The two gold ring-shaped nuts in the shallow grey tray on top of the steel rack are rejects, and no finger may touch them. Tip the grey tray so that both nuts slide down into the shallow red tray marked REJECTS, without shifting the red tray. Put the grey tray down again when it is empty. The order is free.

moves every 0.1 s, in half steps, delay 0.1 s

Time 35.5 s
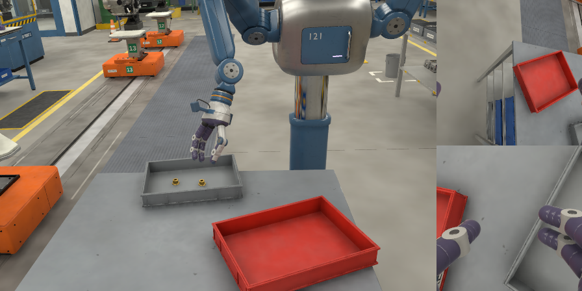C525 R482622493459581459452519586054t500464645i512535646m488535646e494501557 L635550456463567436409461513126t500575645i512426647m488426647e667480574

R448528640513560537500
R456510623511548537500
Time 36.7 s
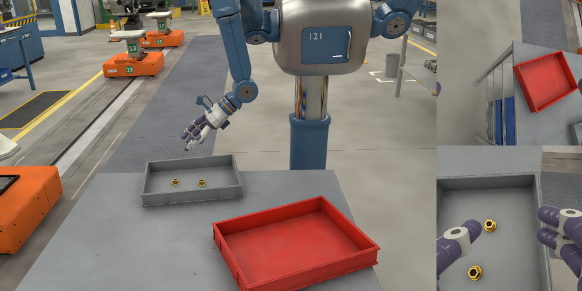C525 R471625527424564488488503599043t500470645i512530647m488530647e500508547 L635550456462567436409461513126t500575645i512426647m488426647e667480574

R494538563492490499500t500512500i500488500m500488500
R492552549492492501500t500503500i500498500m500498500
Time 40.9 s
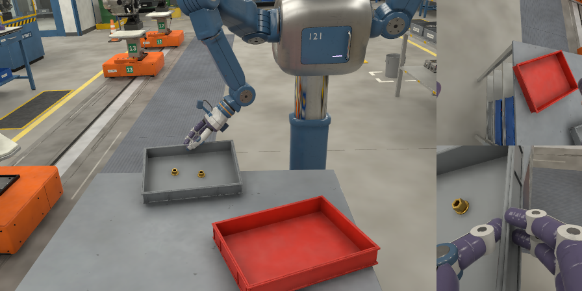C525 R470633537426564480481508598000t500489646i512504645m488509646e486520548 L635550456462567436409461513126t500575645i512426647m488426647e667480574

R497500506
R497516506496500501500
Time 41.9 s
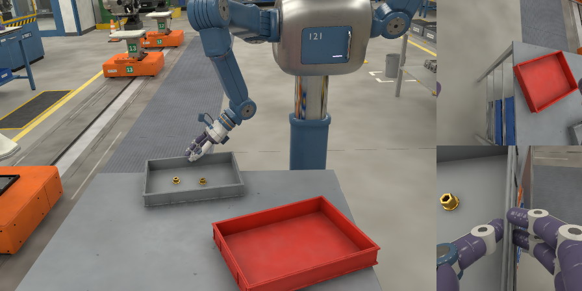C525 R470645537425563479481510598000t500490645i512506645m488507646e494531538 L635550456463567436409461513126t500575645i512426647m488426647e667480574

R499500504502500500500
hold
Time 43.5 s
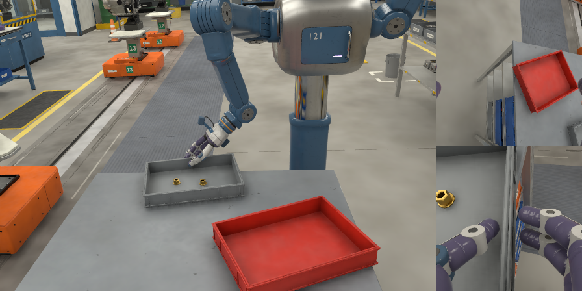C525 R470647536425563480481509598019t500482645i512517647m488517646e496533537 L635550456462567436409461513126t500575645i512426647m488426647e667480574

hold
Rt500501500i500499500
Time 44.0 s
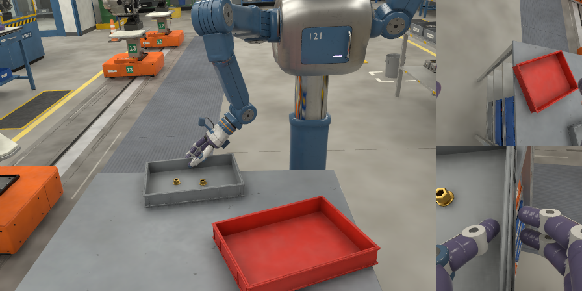C525 R471648537425564480481509598014t500484645i512514647m488516646e496533537 L635550456462567436409461513126t500575645i512426647m488426647e667480574

Rt500505500i500495500m500496500
Rt500505500i500495500m500496500
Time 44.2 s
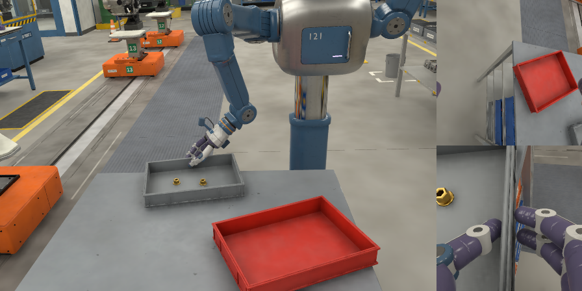C525 R471648536426564480481509598009t500487645i512512647m488513646e496533537 L635550456462567436409461513126t500575645i512426647m488426647e667480574

Rt500500501i500495500m500496500
Rt500499500i500495500m500495500
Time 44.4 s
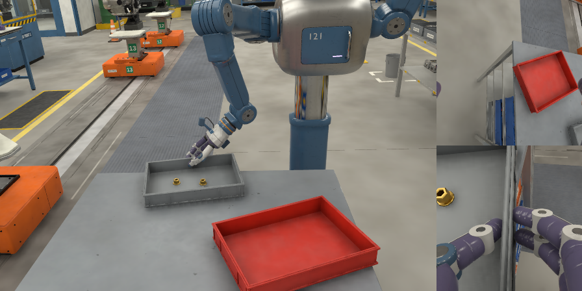C525 R471648536425564480481509598004t500489646i512509647m488511646e496533537 L635550456462567436409461513126t500575645i512426647m488426647e667480574

Ri500500499m500495500
Rm500495500
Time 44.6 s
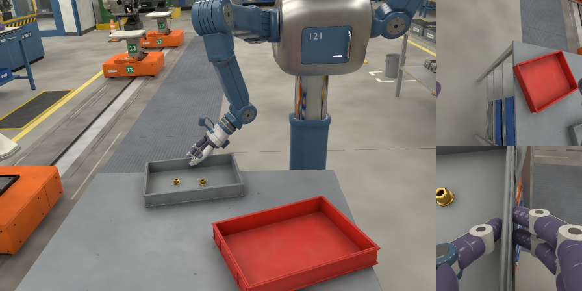C525 R471648537425564480481509598004t500487646i512508647m488508647e496533537 L635550456462567436409461513126t500575645i512426647m488426647e667480574

Rt500508497i500495498m500497498
Rt500517492i500487495m500491495
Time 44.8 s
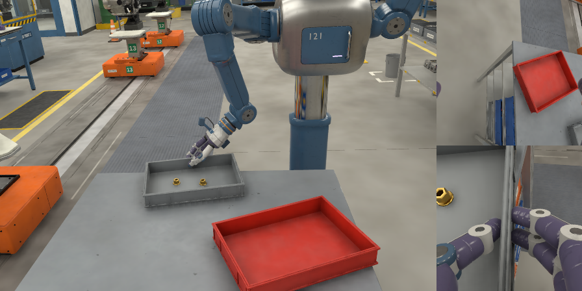C525 R471648537425564480481509598003t500488646i512508646m488508647e496533537 L635550456462567436409461513126t500575645i512426647m488426647e667480574

Rt500524487i500482492m500484491
R497492506t500524487i500481491m500482491
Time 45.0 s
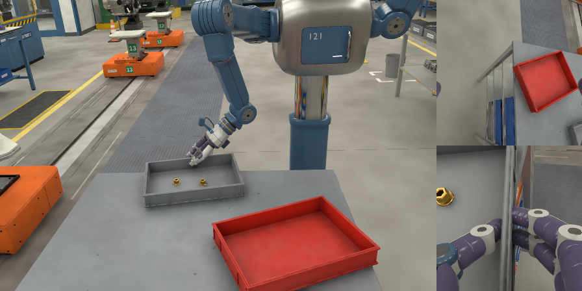C525 R471648536425564480481509598000t500490645i512506646m488507646e496533537 L635550456462567436409461513126t500575645i512426647m488426647e667480574

R497478506t500523487m500483491
R497462506
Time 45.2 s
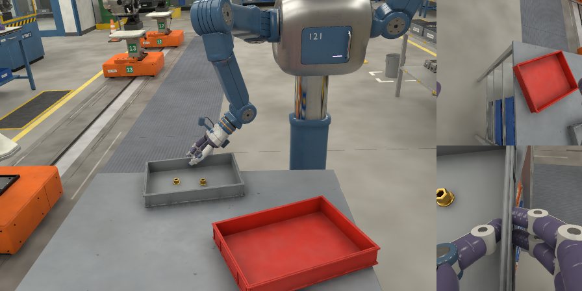C525 R470646536425564480481509598000t500490645i512506646m488507646e494532538 L635550456462567436409461513126t500575645i512426647m488426647e667480574

R497450506
R497446506
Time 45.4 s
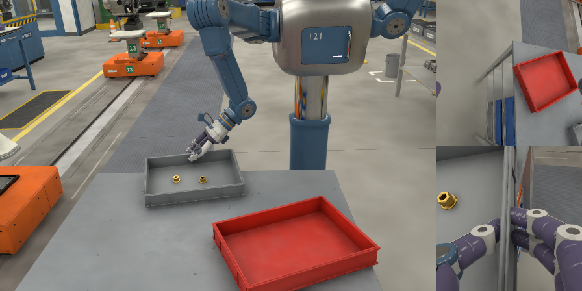C525 R471641536426564480481509598000t500490645i512505646m488508646e491527541 L635550456462567436409461513126t500575645i512426647m488426647e667480574

R497444506
R497458506i500485492m500481491
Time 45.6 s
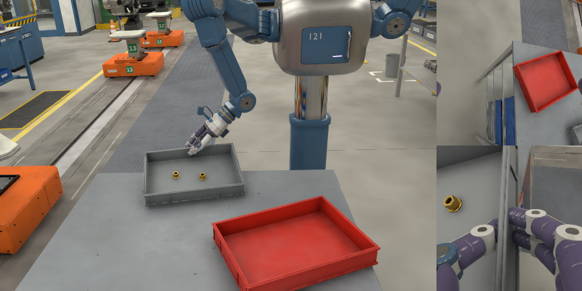C525 R471635537426564480481509598000t500490645i512504645m488509646e488522546 L635550456462567436409461513126t500575645i512426647m488426647e667480574

R495480507
R495494507500500502500
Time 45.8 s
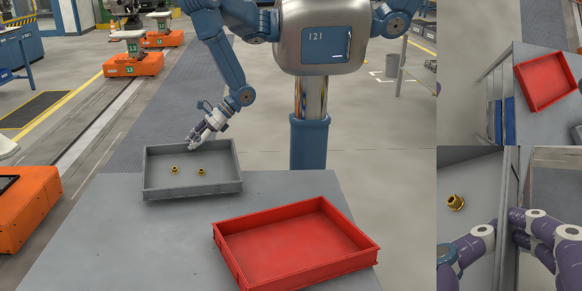C525 R471633537426564480481509598000t500490645i512504645m488509646e486520548 L635550456462567436409461513126t500575645i512426647m488426647e667480574

hold
hold
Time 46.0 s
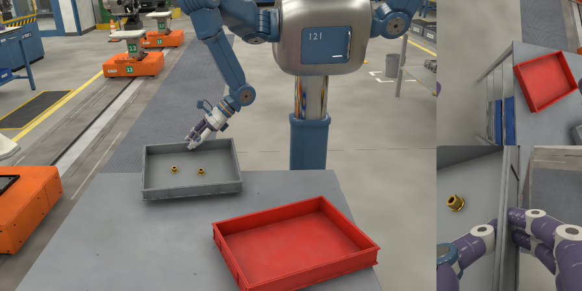C525 R470633537425564480481508598000t500489645i512504645m488509646e487520548 L635550456462567436409461513126t500575645i512426647m488426647e667480574

R499486492500492502500
R504472469505476507500
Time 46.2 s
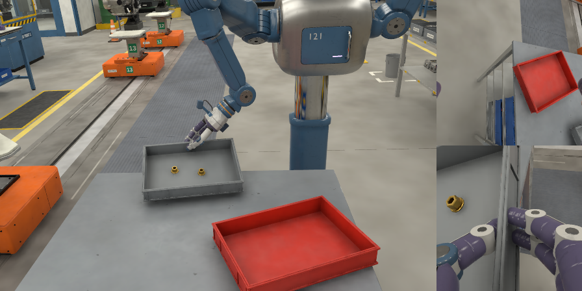C525 R471632535426563479479507597000t500489646i512504645m488509646e487519548 L635550456462567436409461513126t500575645i512426647m488426647e667480574

R510458450509464511500
R515452442510458513500
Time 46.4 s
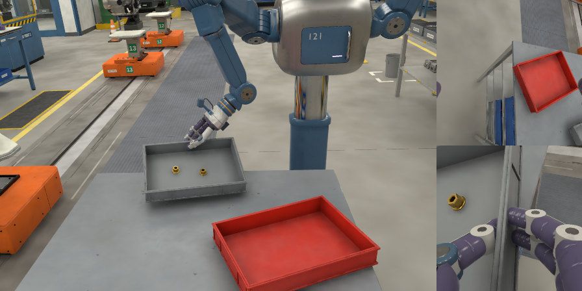C525 R472628530426562472466502594000t500489646i512504645m488509646e490515549 L635550456463567436409461513126t500575645i512426647m488426647e667480574

R519448433512454515500
R523448432514452516500
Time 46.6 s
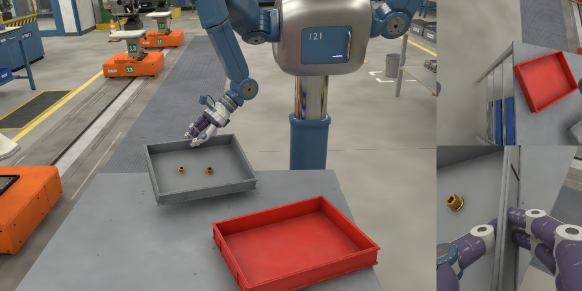C525 R474623521429559463451496587000t500489646i512504645m488509646e493510550 L635550456463567436409461513126t500575645i512426647m488426647e667480574

R527446430512450517500
R529444428512450517500
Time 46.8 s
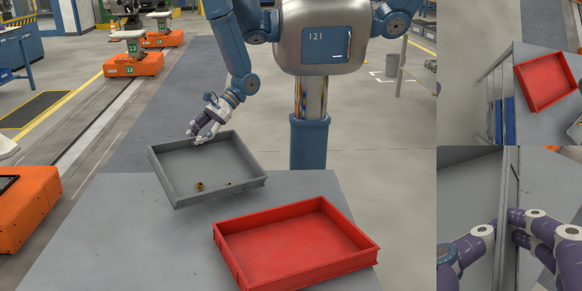C525 R478617513433557453436487576000t500489646i512504645m488509646e497505551 L635550456463567436409461513126t500575645i512426647m488426647e667480574

R531446429514450516500
R535448427515448518500
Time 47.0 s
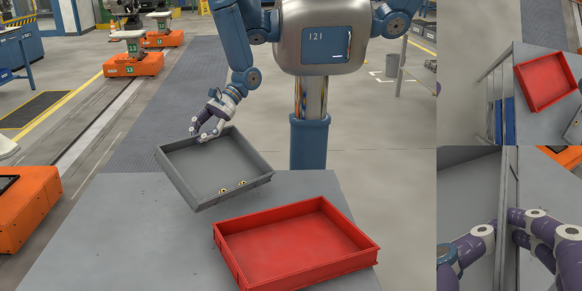C525 R481612505438556445425479562000t500489646i512504645m488508646e500500554 L635550456463567436409461513126t500575645i512426647m488426647e667480574

R537452427513448519500
R539454428514450516500
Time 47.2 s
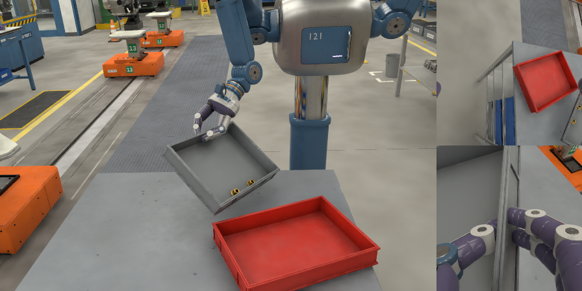C525 R486607496446555437416469545000t500489646i512504645m488509646e504496557 L635550456463567436409461513126t500575645i512426647m488426647e667480574

R539456430514450516500
R539458430515450518500
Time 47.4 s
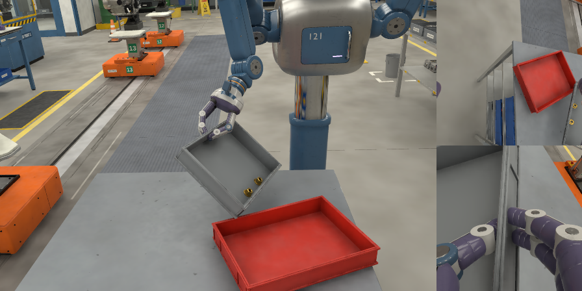C525 R490602488454556431412461527000t500489646i512504645m488508646e506493559 L635550456463567436409461513126t500575645i512426647m488426647e667480574

R540460434515450520500
R540460436515452522500
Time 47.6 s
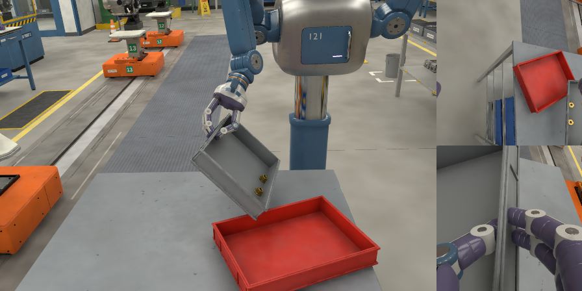C525 R495598480462557427412453509000t500489646i512504645m488508646e509491561 L635550456463567436409461513126t500575645i512426647m488426647e667480574

R539464440515452524500
R537466443514454526500
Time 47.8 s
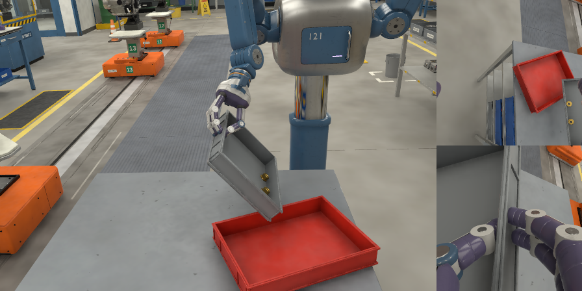C525 R499595473470558424417444491000t500489646i512504645m488508646e512489562 L635550456463567436409461513126t500575645i512426647m488426647e667480574

R535470447514456528500
R534472451512456531500
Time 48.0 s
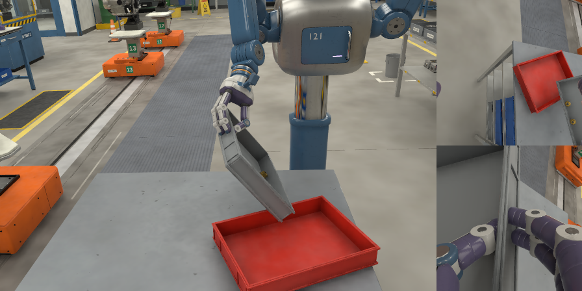C525 R503592467475559423427437475000t500489646i512504645m488508646e516488561 L635550456463567436409461513126t500575645i512426647m488426647e667480574

R534474455512456533500
R535478457511458537500
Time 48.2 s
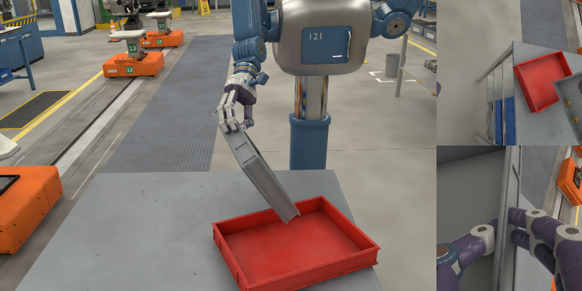C525 R507589461480560422441430461000t500489646i512504645m488508646e519488561 L635550456463567436409461513126t500575645i512426647m488426647e667480574

R533482461509462537500
R534484463507464535500
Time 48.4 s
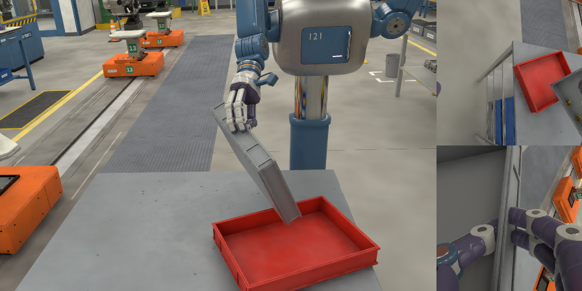C525 R510588456483560422458424451000t500489646i512505645m488507646e524489559 L635550456463567436409461513126t500575645i512426647m488426647e667480574

R532486468506466533500
R529490474504468534500
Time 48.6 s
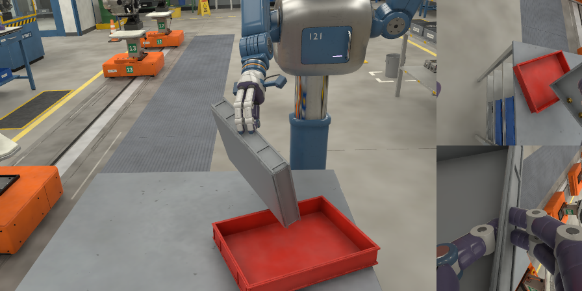C525 R514586452485560421474421445000t500489646i512505646m488507646e527490558 L635550456463567436409461513126t500575645i512426647m488426647e667480574

R527492478502472532500i500484492m500484492
R528492480500474532500
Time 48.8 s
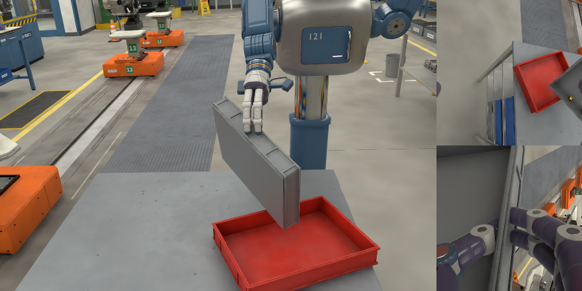C525 R517586449486559420491419442000t500489646i512505646m488507646e530491556 L635550456463567436409461513126t500575645i512426647m488426647e667480574

R526494482500476530500
R526496484498476531500
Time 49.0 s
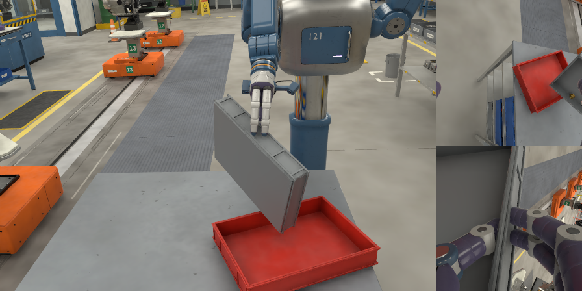C525 R520585446486557419505419442000t500489646i512505646m488506646e533492555 L635550456463567436409461513126t500575645i512426647m488426647e667480574

R526496486496476529500
R527498490496476531500
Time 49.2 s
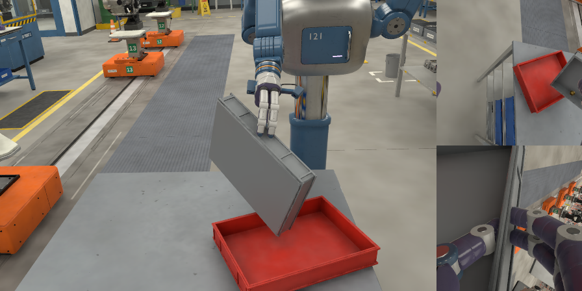C525 R523585444488555417519420444000t500489646i512506646m488506645e536493554 L635550456463567436409461513126t500575645i512426647m488426647e667480574

R527498492494478531500
R529498492490478532500
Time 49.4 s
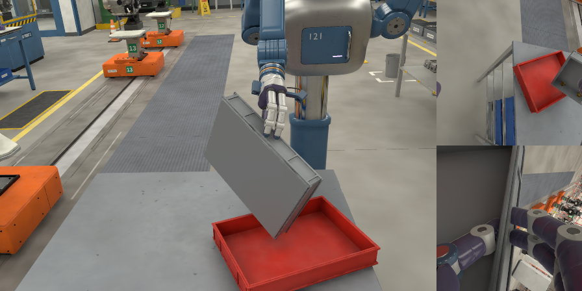C525 R525586443488552415533422448000t500489646i512506646m488506645e539494552 L635550456463567436409461513126t500575645i512426647m488426647e667480574

R530498496488478530500i500482491m500486493
R528500500488478528500
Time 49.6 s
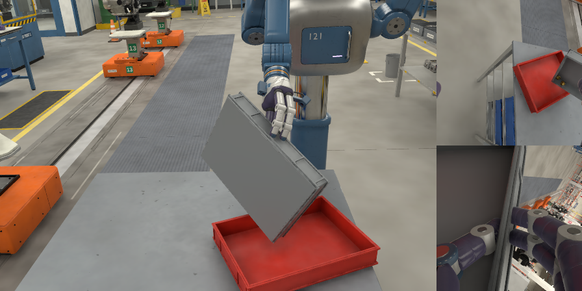C525 R529586441490547412546424454000t500490645i512506646m488506645e541496551 L635550456463567436409461513126t500575645i512426647m488426647e667480574

R529502502486478528500
R531502504484478528500
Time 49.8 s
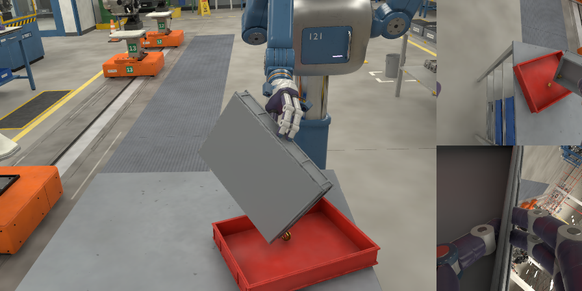C525 R532586441493541409557427462000t500490645i512506646m488506645e543497550 L635550456462567436409461513126t500575645i512426647m488426647e667480574

R531502508483480526500
R534504512481480525500
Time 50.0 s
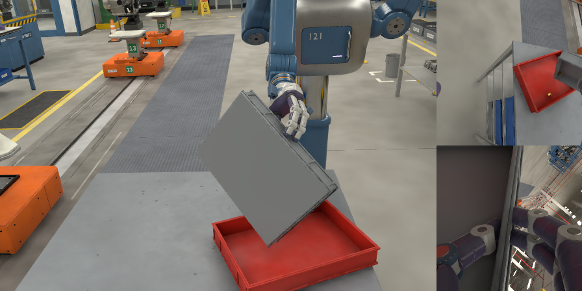C525 R535586441496535406566431471000t500490645i512506646m488505645e545499549 L635550456463567436409461513126t500575645i512426647m488426647e667480574

R534506516481478523500
R535506518481478523500
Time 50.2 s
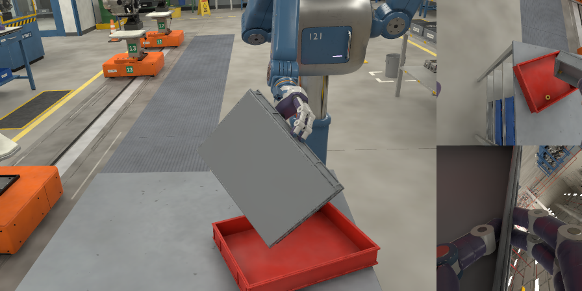C525 R538587442501528404574435482000t500490645i512507646m488505645e546502547 L635550456462567436409461513126t500575645i512426647m488426647e667480574

R531508518481480521500i500480490m500488494
R529508520480482519500
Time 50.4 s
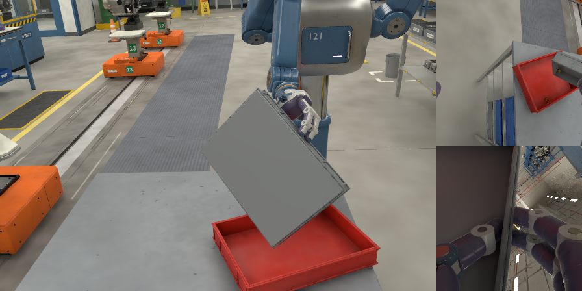C525 R542588444506522403580440492000t500490645i512507646m488505645e547504545 L635550456462567436409461513126t500575645i512426647m488426647e667480574

R529510522482484518500
R527510523482486516500
